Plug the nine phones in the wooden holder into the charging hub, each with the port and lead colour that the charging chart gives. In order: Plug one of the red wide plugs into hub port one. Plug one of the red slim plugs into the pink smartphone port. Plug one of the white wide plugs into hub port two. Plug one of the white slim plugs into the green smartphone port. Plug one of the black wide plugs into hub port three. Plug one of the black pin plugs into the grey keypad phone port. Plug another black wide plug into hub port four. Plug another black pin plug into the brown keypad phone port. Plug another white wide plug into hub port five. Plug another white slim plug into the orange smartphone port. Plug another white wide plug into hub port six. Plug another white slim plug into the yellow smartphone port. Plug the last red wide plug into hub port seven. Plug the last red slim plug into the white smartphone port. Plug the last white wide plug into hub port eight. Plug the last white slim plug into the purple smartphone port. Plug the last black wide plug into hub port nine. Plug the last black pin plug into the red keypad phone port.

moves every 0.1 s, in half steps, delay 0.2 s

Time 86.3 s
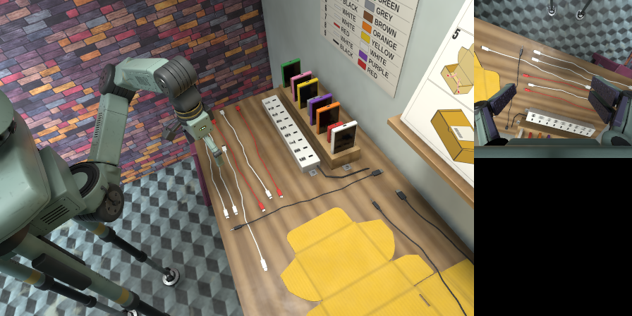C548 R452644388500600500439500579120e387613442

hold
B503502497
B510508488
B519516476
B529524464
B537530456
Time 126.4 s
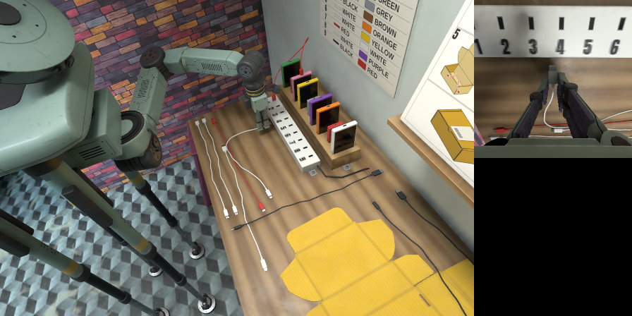C548 R487687453500600500530500405015e403629486

R508504504
R515508505
R518510506502500499500
R515506505
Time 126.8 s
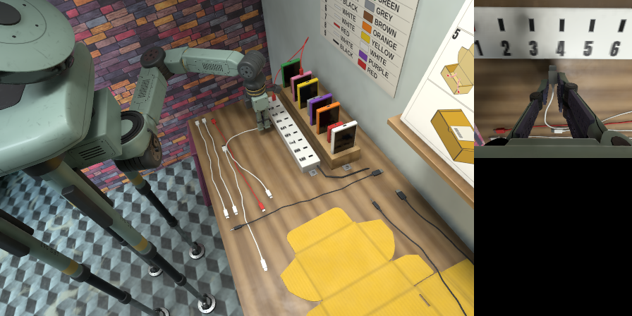C548 R488687453500600499530500405015e404629486

R511496504
R508486504
R511480504
R514480504
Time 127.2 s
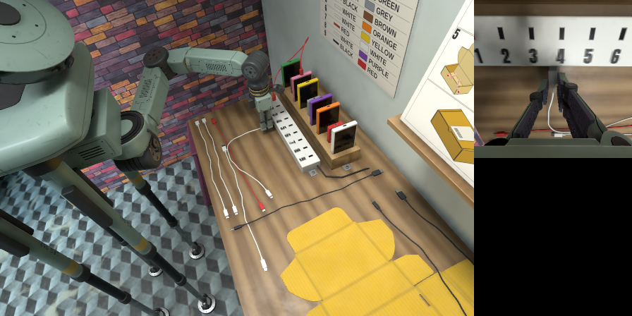C548 R490687454499600500530500405015e406629486

R517482504
R518484506
R519486507
R519490507
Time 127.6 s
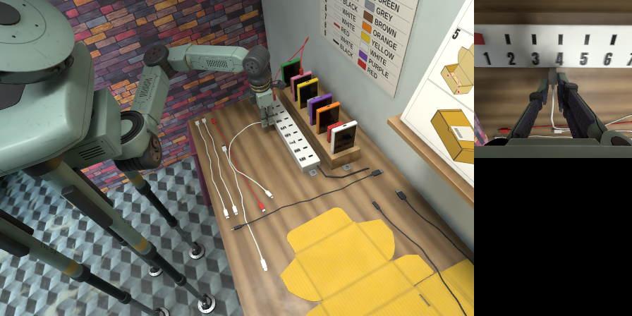C548 R492683455499600500530500405016e408627485

R519492507
R518494506
R511498504
R504498502499500498490
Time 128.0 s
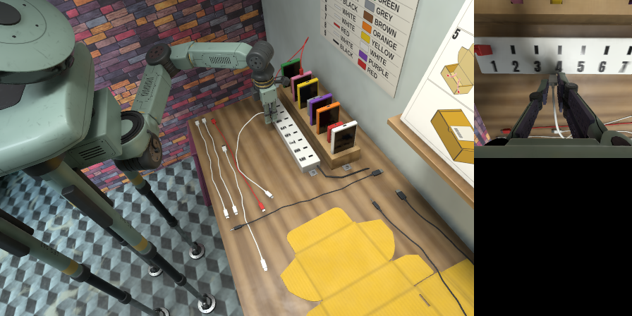C548 R496682456500600500530500405015e411627485

R499490498
R495482497
R492478496
R492480499
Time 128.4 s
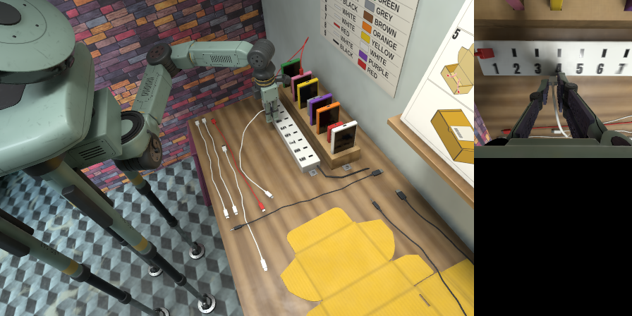C548 R496680456501600500530499405015e410626485

R496488501
hold
hold
R495476497
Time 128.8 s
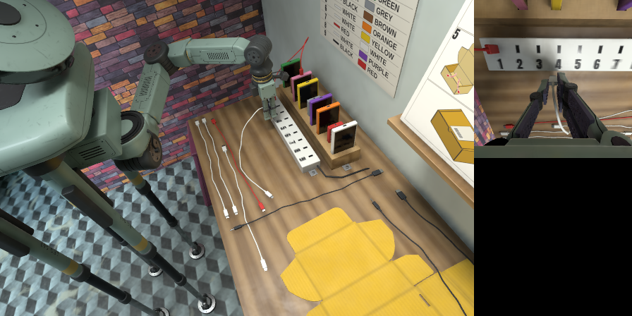C548 R495677456501600500530499405014e409625485

R490454498500506500500
R495452507501532502500
R508466519500560503500
R519482526500578503500
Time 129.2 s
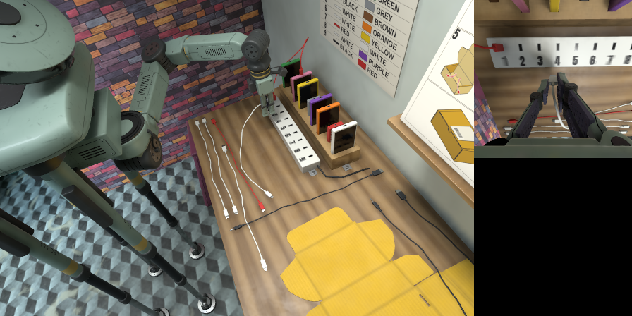C548 R493670456501600500522500402014e408622484

R522492529501582504500e525494495
R523496530503584503500e520486493
R523494530503584503500
R522496532501584502500e519500497
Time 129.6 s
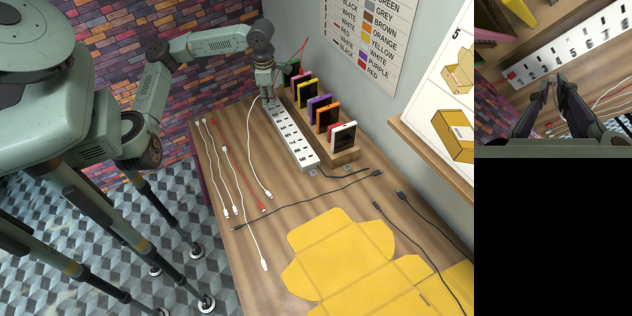C548 R498667462498600501464500407014e413621483

R523496530501586502500e518486493
R523496530504584502500e513488494
R519502531504578502500
R510522536501556502500
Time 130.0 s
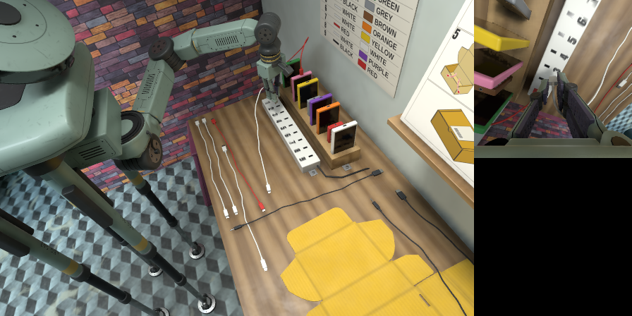C548 R503666468497600504417500444014e417620482

R498542541500532500500
R491546539502512499500
R491538529
R495522515
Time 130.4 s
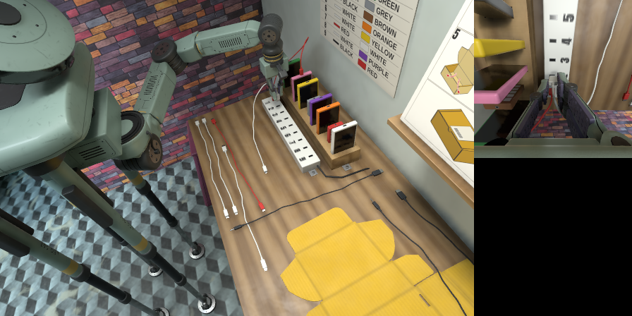C548 R503673476498600505405500469014e416625484

hold
R500500500
hold
hold
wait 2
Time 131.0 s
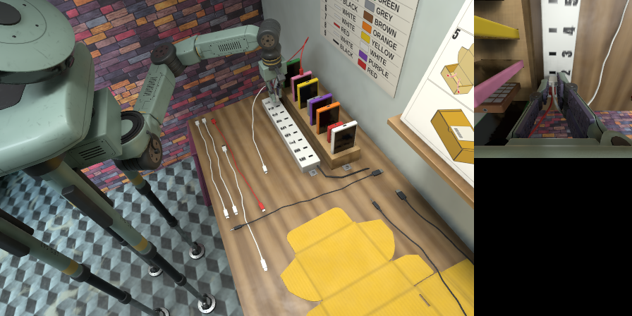C548 R503676478498600505405500469014e415626484

R500502500
R502506499
R502510499
R503512497499500498500
R502512499
R502512499
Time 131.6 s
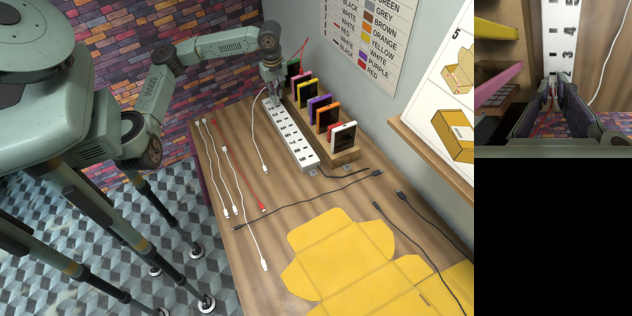C548 R503678478499600505405500469014e415627484

R500512500
R500512500
R500512500
R500516500
